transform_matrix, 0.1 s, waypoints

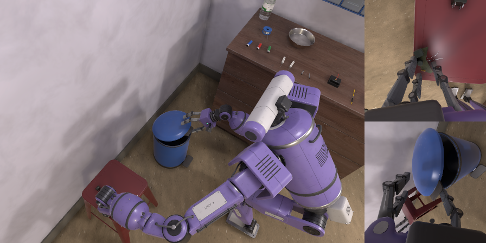R 581 -71 478, 64 36 -68, -70 -10 -71, 88. L 623 557 461, 0 0 -100, 32 -95 0, 35. Camera 247 722 1853, 23 -48 -84, -84 -54 8
right matrix: 0.326 -0.697 0.638 0.581 -0.926 -0.101 0.362 -0.071 -0.188 -0.710 -0.679 0.478; gripper: 0.088
left matrix: 0.948 0.318 0.000 0.623 0.318 -0.948 0.000 0.557 0.001 0.000 -1.000 0.461; gripper: 0.035

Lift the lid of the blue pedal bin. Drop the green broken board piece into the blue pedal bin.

right matrix: 0.286 -0.748 0.599 0.612 -0.924 -0.050 0.379 -0.072 -0.253 -0.662 -0.705 0.542; gripper: 0.053
left matrix: 0.949 0.315 0.004 0.622 0.315 -0.949 -0.003 0.557 0.002 0.004 -1.000 0.458; gripper: 0.024
